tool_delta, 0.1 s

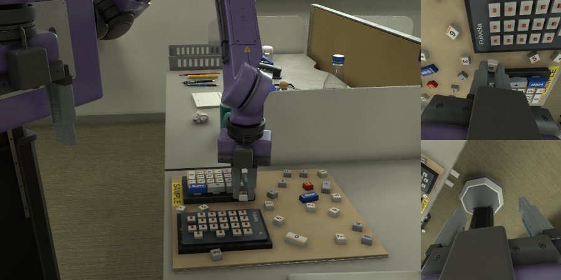R -205 196 421, 0 100 0, -57 0 -82, 94. L 63 418 703, 2 100 8, -99 0 15, 17. Base. Camera 466, 0 40 91, 100 1 0

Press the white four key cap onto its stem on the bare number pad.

R500500500 L532532482499500483497 B500500500
